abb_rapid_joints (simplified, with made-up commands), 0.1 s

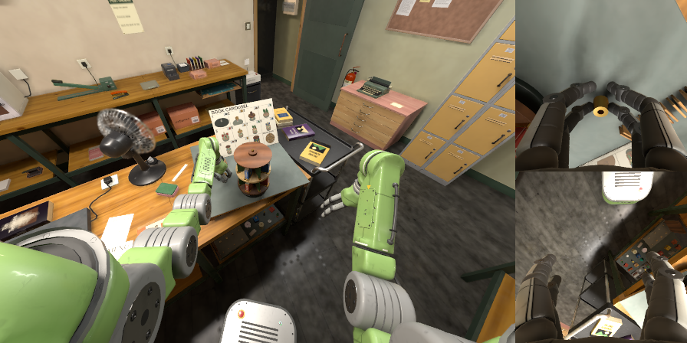R joints 7 -25 96 46 109 160 12, 468 -247 217, 0 0 -100, 0 100 0, 126, tips 18 -74 147, 18 74 147, -18 74 147, -18 -74 147. L joints 12 42 6 47 151 106 26, 676 307 65, 15 -5 -99, 31 95 0, 15, tips 18 16 147, 18 -15 146, -18 -18 147, -18 18 147. Torso joints 848. Base. Head 10 48. Camera 112 14 792, 66 12 -75, 17 -98 0
T_ROB_R: MoveAbsJ [7.4,-24.8,96.5,45.5,109.0,160.5,11.6], v10, fine, tool0;
T_ROB_R: g_MoveTo 126.1;
T_ROB_R: Set_thumb [18.4,-73.8,146.7];
T_ROB_R: Set_index [18.4,73.7,146.7];
T_ROB_R: Set_middle [-18.4,73.7,146.7];
T_ROB_R: Set_ring [-18.4,-73.7,146.7];
T_ROB_L: MoveAbsJ [12.4,41.9,6.1,47.3,151.2,105.5,26.4], v10, fine, tool0;
T_ROB_L: g_MoveTo 14.6;
T_ROB_L: Set_thumb [18.4,15.7,146.7];
T_ROB_L: Set_index [18.4,-14.8,146.3];
T_ROB_L: Set_middle [-18.4,-18.2,147.5];
T_ROB_L: Set_ring [-18.4,18.1,147.4];
Set_torso [847.5];
Set_base [0.0,0.0,0.0];
Set_head [10.0,48.1];

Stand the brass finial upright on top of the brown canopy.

T_ROB_L: MoveAbsJ [12.4,41.8,6.7,47.6,150.7,106.7,26.0], v30, fine, tool0;
T_ROB_L: g_MoveTo 17.1;
T_ROB_L: Set_thumb [18.4,16.9,146.8];
T_ROB_L: Set_index [18.4,-16.3,147.1];
T_ROB_L: Set_middle [-18.4,-15.7,147.0];
T_ROB_L: Set_ring [-18.4,15.5,147.0];
Set_base [-0.1,-0.1,0.0];
